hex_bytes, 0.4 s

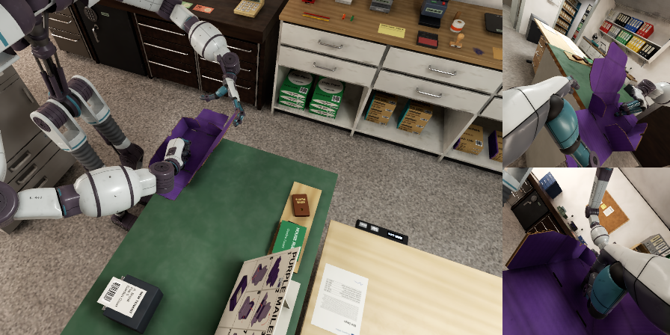R -226 1020 807, 35 82 46, -8 -46 89, 0, tips 30 55 100, 26 61 154, 9 54 93. L -129 988 1018, -63 42 -65, -74 -6 67, 119, tips 21 44 130, 30 -160 131, 5 -160 131. Base. Camera 1879, 2 81 59, 100 -3 0

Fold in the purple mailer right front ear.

800800800800800800FFF8008008007FF7E37F5800800800875748A5BA2A7D67CB000800800800800800800800800800800800800
